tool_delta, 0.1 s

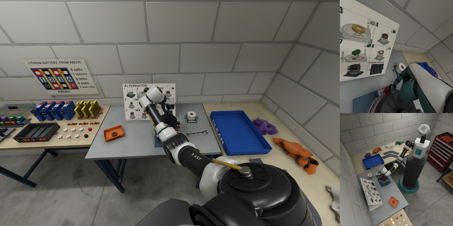R -21 549 641, -1 100 0, 68 0 74, 1, tips 15 35 124, 16 59 125, 7 44 65, -9 41 57, -21 40 53. Base. Head -37 41. Camera 733, 0 66 75, 100 0 0

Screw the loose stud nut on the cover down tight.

R499501499499499515499t500504499i500496499m500500501r500500501l500499500 B500500500
